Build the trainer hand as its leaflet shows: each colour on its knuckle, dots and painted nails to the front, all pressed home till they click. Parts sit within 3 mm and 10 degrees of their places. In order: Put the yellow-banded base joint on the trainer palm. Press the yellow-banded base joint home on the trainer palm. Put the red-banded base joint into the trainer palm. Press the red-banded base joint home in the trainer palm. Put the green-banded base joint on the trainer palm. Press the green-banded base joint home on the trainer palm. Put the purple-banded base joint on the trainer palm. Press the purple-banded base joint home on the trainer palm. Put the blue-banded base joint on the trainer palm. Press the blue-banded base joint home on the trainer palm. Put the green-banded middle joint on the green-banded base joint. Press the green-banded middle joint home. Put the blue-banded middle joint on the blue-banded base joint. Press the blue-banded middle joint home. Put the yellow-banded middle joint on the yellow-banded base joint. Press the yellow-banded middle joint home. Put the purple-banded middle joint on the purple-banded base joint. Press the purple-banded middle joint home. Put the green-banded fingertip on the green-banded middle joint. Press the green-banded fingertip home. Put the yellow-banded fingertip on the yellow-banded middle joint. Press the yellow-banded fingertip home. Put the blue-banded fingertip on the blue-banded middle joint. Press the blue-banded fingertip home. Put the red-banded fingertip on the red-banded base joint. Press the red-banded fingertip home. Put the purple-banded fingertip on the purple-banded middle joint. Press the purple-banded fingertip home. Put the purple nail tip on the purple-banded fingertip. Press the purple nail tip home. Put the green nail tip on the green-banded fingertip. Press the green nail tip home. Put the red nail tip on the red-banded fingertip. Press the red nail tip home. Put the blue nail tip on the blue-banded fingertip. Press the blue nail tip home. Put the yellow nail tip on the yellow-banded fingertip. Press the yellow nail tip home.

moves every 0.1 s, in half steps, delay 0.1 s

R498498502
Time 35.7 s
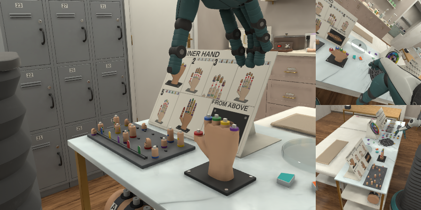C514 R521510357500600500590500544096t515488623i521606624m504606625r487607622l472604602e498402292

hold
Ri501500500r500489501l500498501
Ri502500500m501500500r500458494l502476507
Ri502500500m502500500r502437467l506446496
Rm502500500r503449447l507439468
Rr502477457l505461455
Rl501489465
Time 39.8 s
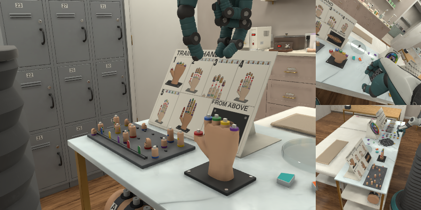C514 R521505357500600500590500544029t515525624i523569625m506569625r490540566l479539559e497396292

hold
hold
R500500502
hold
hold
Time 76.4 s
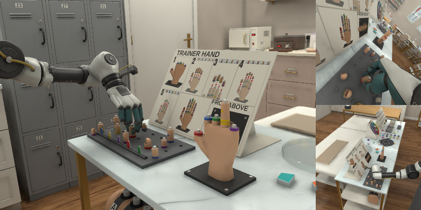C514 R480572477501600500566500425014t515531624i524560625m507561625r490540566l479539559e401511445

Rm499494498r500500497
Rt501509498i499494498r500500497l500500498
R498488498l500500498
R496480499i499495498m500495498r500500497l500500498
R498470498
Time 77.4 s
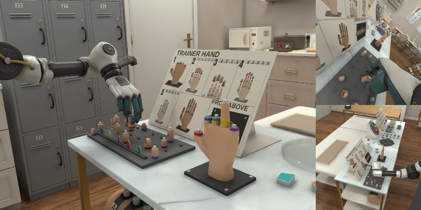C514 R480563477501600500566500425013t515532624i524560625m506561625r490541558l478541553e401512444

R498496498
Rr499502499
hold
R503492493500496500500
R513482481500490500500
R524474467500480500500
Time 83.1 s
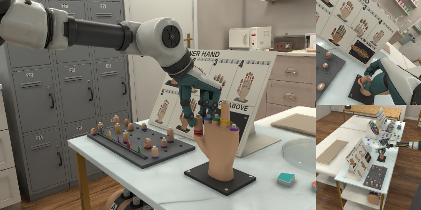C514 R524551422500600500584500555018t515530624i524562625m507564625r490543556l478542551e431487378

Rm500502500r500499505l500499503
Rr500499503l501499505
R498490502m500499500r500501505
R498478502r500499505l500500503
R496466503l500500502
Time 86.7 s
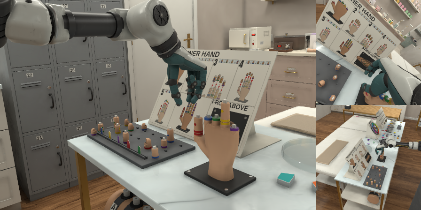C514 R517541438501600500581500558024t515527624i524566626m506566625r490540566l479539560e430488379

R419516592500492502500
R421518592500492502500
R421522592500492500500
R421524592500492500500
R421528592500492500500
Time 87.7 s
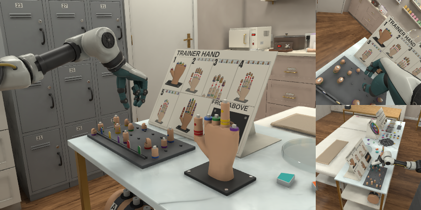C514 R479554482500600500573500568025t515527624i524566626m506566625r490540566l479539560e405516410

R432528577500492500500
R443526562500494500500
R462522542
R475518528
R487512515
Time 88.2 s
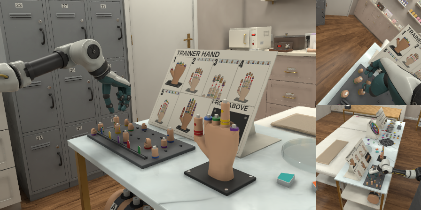C514 R466561497500600499570500571025t515527624i524566626m506566625r490540566l479539560e391520426

R493506506
hold
hold
hold
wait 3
R498508500
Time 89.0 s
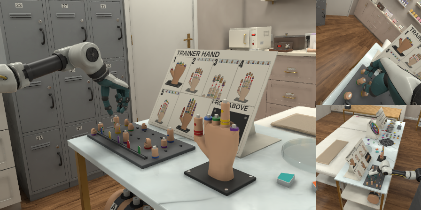C514 R464562498500600500570500571025t515527624i524566626m506566625r490540566l479539560e389520428

R496518501
R496528499
R496530499502502500500
R498530500
R498526500
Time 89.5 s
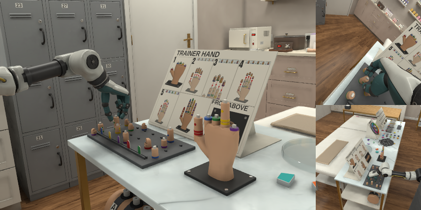C514 R464568498500600500571500571025t515527624i524566626m506566625r490540566l479539560e388521427

R498518500500500500500
R498510500
hold
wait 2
Rt500504501i500493500m500495500
hold
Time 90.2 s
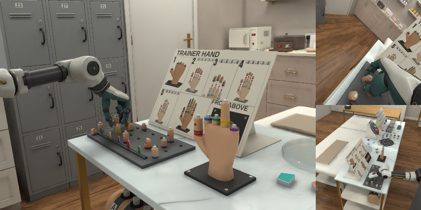C514 R464572498500600500571500571025t515527624i524566626m506566625r490540566l479539560e388521428

Rt500505500i500493500m500495500
Rt500506500i499493500m500494500
Rt500507500
Rt500503499i499496499m500499499
Rt501509497i499495498m500497498r500500498l500501499
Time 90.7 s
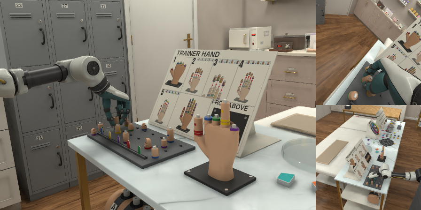C514 R464572499500600500571500571013t515531626i524558627m507560626r490540566l479539560e388521428

Rt501515495i499492497m499494497r500500497l500500497
Rt502516495i498492497m499493497l501500497
Rt502517495i498490497m499492497r500500497l501500497
R498492500t502516495r500500497l501501497
R498486500i498490496r500500497
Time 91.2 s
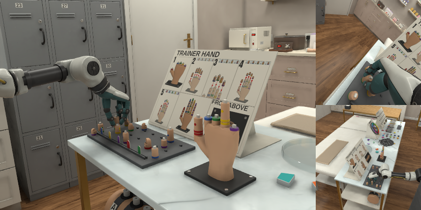C514 R464572498500600500571500571011t515533625i524558626m506560625r490540563l479539557e388521428

R498476500r500500497l500500498
R498466500r500500497l500500498
R498458500
R498454500
R498462500r500501498l500501498
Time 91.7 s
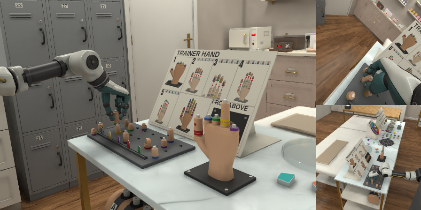C514 R464567498500600500571500571011t515533625i524557626m506559625r490540559l479540553e388521427

hold
hold
Rr499501499l500501499
R498496500
R500494498
R509486486t501516495r500502499
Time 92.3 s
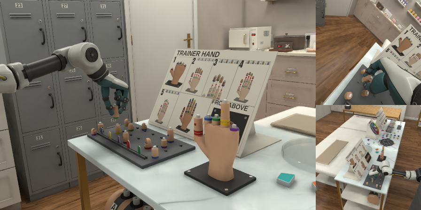C514 R464562498500600500571500571011t515533625i524557626m506559625r490541556l478542551e389520427

R520476469
R537468450
R550468435
R560468423
R565466416498500500500t502514496i498492497m500494497
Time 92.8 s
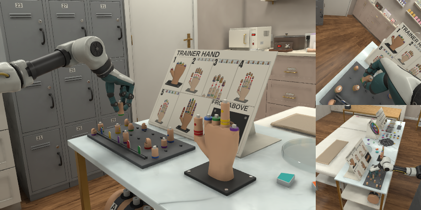C514 R471557490500600500571499571010t514533625i524557626m506559625r490543556l478542550e396520419

R565466416t502512497i498493498m500495498
R566464413
R564466414
R566466413
R566466413498502498500
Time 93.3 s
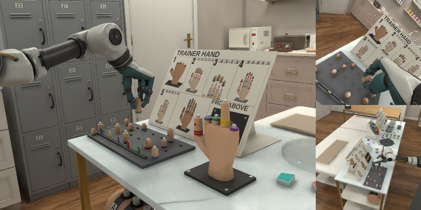C514 R487550469500600499571500571011t515532625i524557626m506559626r490543556l478542550e413511397

R566466413
R566466413
R568466413
R566466413
R566464413
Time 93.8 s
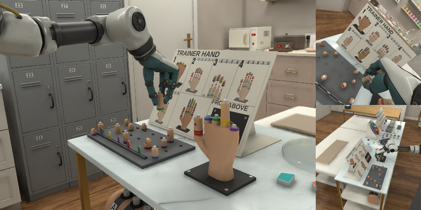C514 R504543447501600499571501570011t515532625i524557626m506559626r490543556l478542550e426492378

R566466413498500498500
R566466413
R566466413
R565466417t501513496i498491497m500494498
R558472425t501515495m500493497
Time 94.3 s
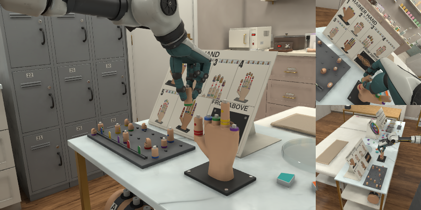C514 R521535426501600498571501570011t515532625i524557626m506559626r490543556l478542550e434474370

R549480437t501516495i498490497
R532490455498502498500t502516495
R520496469i498490496m500492497
R507500484
R501500494
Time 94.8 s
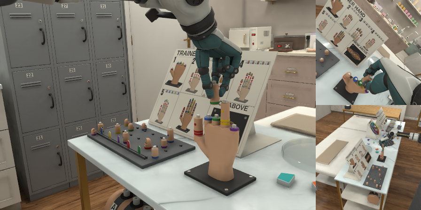C514 R533532411501600497572501570010t514533625i524557626m506559626r490543556l478542550e438472375

hold
hold
hold
R496496501500498500500
hold
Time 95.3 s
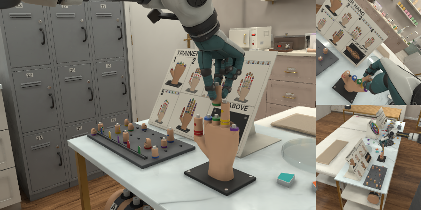C514 R533532410502600497572501570010t514532625i524557626m506559626r490543556l478542550e438473376

R496496501500500500500
hold
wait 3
R494494501
hold
R494494501
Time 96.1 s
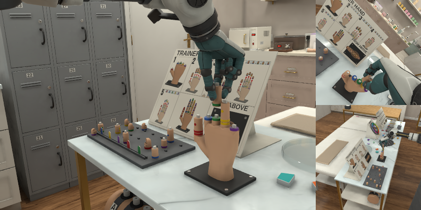C514 R533532410501600497571501570010t514532625i524557626m506559626r490543556l478542550e438473376

hold
hold
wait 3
R494502501502500500500
R494508501
R494512501504500499500
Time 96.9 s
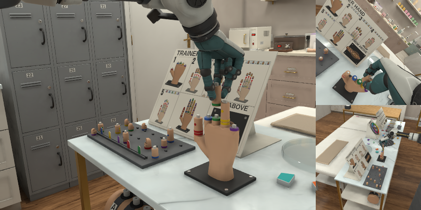C514 R533533411501600498571500570010t514532625i524557626m506559626r490543556l478542550e438473376

R496512501
R496510501502500498500
R496510501
R494508501
R494506501
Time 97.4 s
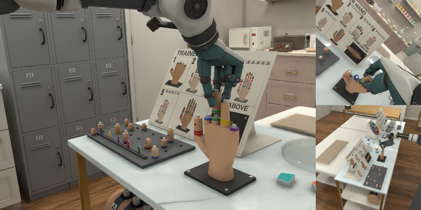C514 R533537411502600499571499570010t514532625i524557626m506559626r490543556l478542550e438474377

R496502501
R496502501
R496502501
R496504501t503514496i498491497m500493497
Rt503512496i498492497m500494497
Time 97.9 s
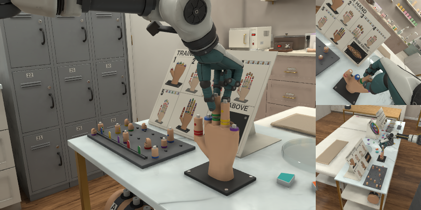C514 R533538411502600499571499570010t514532625i524557626m506559626r490543556l478542550e438476378

hold
R494496501
Rm500495498
hold
Rt501506499i499496499m500498499
Rt500499500i500499500m500499500
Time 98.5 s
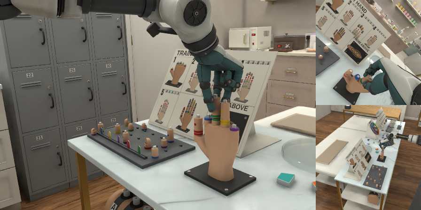C514 R533539411502600499571499570011t515532625i524557626m506559625r490543556l478542550e438476378

Rt500498500i500502500m500502500
Rt500496500i500504500m500504500
Rt500494500i500512500m500508500r500499502l500499501
Rt500495500i499510499r500497503l500498505
Rt500499500i499506499m500504500r500498506l500499504
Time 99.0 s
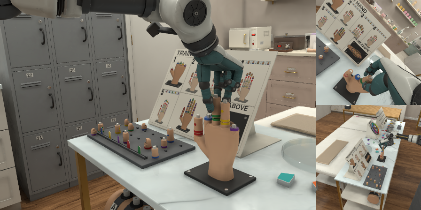C514 R533539411502600499571499570021t515527625i524562626m506563625r490543556l478541551e438476378

Ri499500500r500499504l501498504
R496488501t500502500i500499500l501499504
R496476501r500500502l501499504
R496462501r500500502
R496452501500500502500r500500502
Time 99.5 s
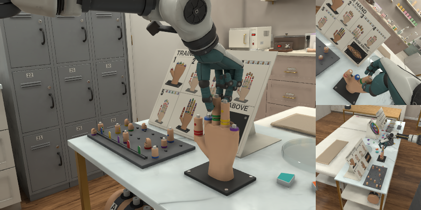C514 R533537411502600499571499570026t515526625i524567625m506567625r490540562l479539558e438475377

R501452504r500500502l500500501
R508458511501500504500r500500502
R515470515r500500502
R516484519
R509496516
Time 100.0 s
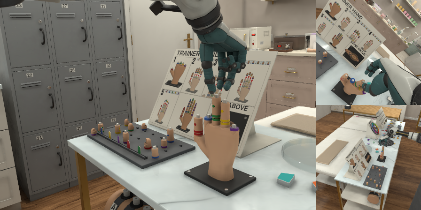C514 R535528412500600500571500570025t515527625i524567625m506567625r490540565l479539559e440472379

R502504510
R496504503500500500500
R496506499
R496506499
R494510501
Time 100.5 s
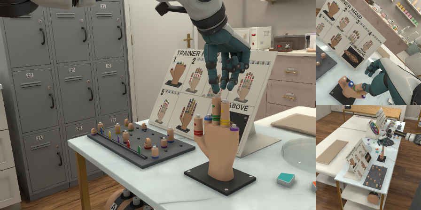C514 R537530414500600500571500570025t515527625i524567625m506567625r490540566l479539559e441475385

R494512501
R494518501
R494522501t501500500
R494522501t502499500
R496520499
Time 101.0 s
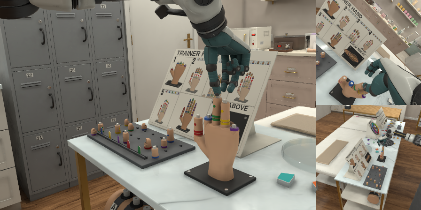C514 R537531414500600500571500570024t513527624i524567625m506567625r490540566l479539559e442475386

Rt502498500
R496518503t502498501
Rt501497501
Rt501497502
Rt501496501m500499500
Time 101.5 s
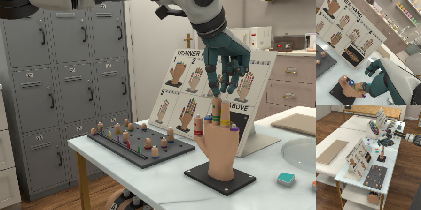C514 R537531413500600499571500570024t515528623i524567625m506567625r490540566l479539559e442475387

R495510503t500501500i500498499m500497499r500500499
R495502503t501507499i499495499m500495498r500500497l501501498
R496490503t501511498i499494499m500494498l501500497
R495476505r500500497l501500497
R481466518502504498500r500500497l501500497
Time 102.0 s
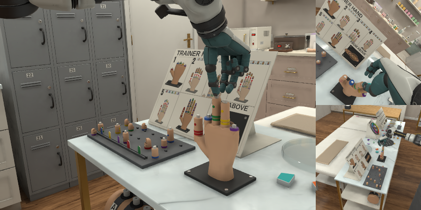C514 R536530413499600499571501570016t516531623i523562624m506562624r490540563l479539557e441475385

R463466530500508498500t499493502i501505501m500505502r500500502l500500502
R443488542500518500500r500500502
R433512550502526500500i501504501
R424536558502532502500r500500502l500500502
R417546566502536502500
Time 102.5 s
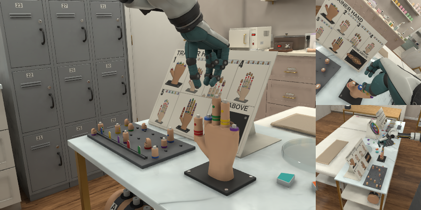C514 R526529422500600499580500560022t515528624i524566625m506566625r490540564l479539559e437470371

R414552570502540502500r500500502
R413554573500540500500
R415552572500542500500
R415552572500542500500
R414552570500542500500
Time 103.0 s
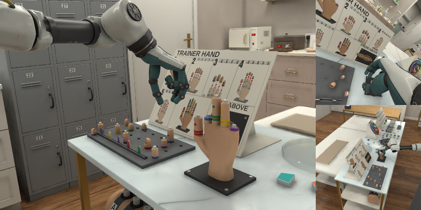C514 R506542439500600500595500531023t515527624i524566625m506566625r490540566l479539560e425489373

R414554570500540500500
R416554570498540500500
R415556572498542500500
R420552567498538500500
R428548557500532498500
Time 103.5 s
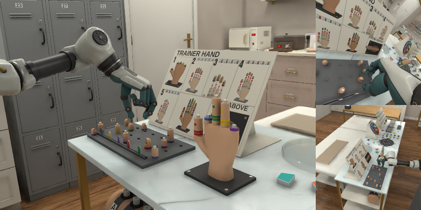C514 R485555456500600501600501496023t515527624i524566625m506566625r490540566l479539560e404516399

R447540541500524498500
R465532528500516500500
R481522516
R489512508
R495504503500500500500
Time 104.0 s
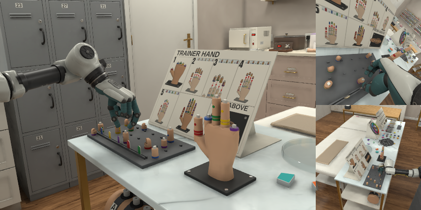C514 R475564464500600500598500481023t515527624i524566625m506566625r490540566l479539560e391521415

hold
R498498500
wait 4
R500498500
hold
R500498502
hold
hold
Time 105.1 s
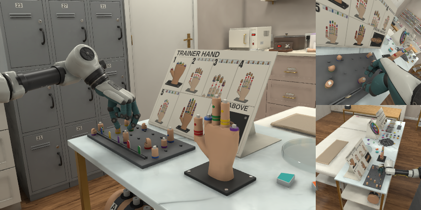C514 R475565464500600500598500481023t515527624i524566625m506566625r490540566l479539560e391521415

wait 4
R500508500
R500520500
R500528500
R498528500500498498500
R498522500
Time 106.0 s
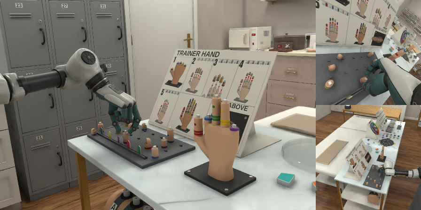C514 R475568464500600500598500481023t515527624i524566625m506566625r490540566l479539560e390521416

R498514500
hold
R498500500
hold
hold
hold
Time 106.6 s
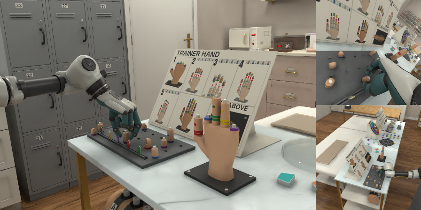C514 R476572464500600500598500481023t515527624i524566625m506566625r490540566l479539560e390521416

Rt500506500i500495500m500495500
hold
Ri500495500m500495500
Rt500505500i500495500m500495500
Rt500505500i500495500m500495500
Rt500500499i500499500m500495500
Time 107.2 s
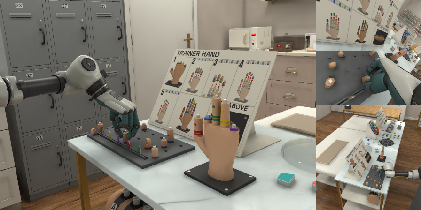C514 R475572464500600500598500481011t515533625i524560626m506559626r490540566l479539560e390521416

Rt501506498i499497499m500498499r500500499l500500499
Rt501512496i499495498m500496497r500500497l500500498
Rt501515496i499494498m500496497l501500497
Rt501511497i499495498m500496498r500500497
R498496500r500500497l501501497
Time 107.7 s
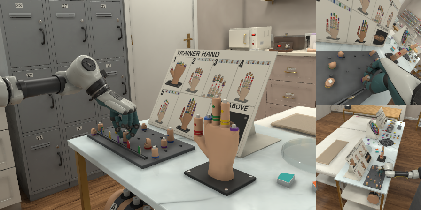C514 R476572464500600500598500481009t515535624i524559626m506559625r490540563l479539557e390521416

R498490500r500500497
R498484500r500500497l500500498
R498478500t501511497i499494498m500495498r500500497l500500498
R498474500l500500498
R498462502r499501498l500501498
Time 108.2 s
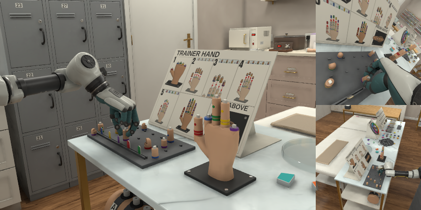C514 R475569464500600500598500481009t515535624i524559625m506559625r491540559l479540554e390521415

R498454500t501512496i498494498l500501498
R500448502m499494497r500501498
R500450500r500501499l500501499
R498466502i499493498r500501499l500501499
R498484500t502513496r500502499
